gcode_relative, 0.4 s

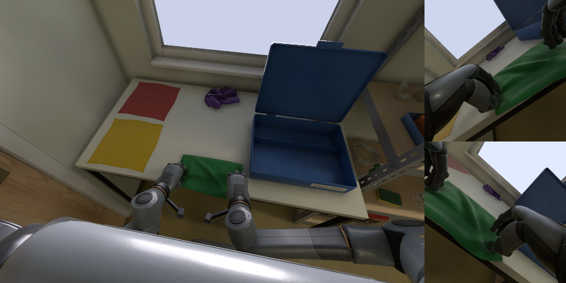R 372 -18 823, 34 2 -94, 94 6 34, 22, tips 17 28 124, 25 67 124, 6 66 124, -14 67 121. L 372 173 819, 33 -8 -94, -94 7 -34, 8, tips 17 -37 122, 25 -62 124, 6 -62 125, -14 -57 121. Base. Head 10 56. Camera 119 12 1476, 55 10 -83, 17 -99 0

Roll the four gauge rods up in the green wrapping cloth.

T1 G91 G1 X1.4 Y2.1 Z6.5 A-0.4 B4.5 C1.4 S39.3
T1 M100 (thumb) -0.5 -1.0 0.2
T1 M100 (middle) 0.0 1.1 0.1
T2 G91 G1 X2.0 Y-0.1 Z6.8 A0.5 B4.7 C-1.5 S26.2
T2 M100 (thumb) 0.5 6.0 0.1
T2 M100 (index) 0.0 -3.5 0.0
T2 M100 (middle) 0.0 -3.4 -0.6
T2 M100 (ring) -1.1 -6.7 -0.5
